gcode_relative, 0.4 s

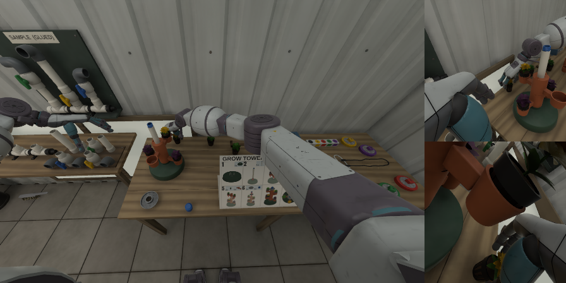R 812 226 70, 24 -7 -97, 27 96 0, 62, tips 21 17 153, 30 100 155, 5 99 155. L 613 540 282, -21 -37 -90, -87 50 0, 119, tips 22 14 152, 30 -130 154, 6 -130 154. Base. Camera 132 -3 786, 66 -2 -75, -4 -100 0

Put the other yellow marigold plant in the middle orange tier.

T1 G91 G1 X2.4 Y-0.5 Z-11.7 A0.0 B0.0 C0.0 S40.2
T1 M100 (thumb) 0.1 4.9 0.1
T1 M100 (index) 0.0 -8.2 0.0
T1 M100 (middle) 0.0 -6.7 0.1
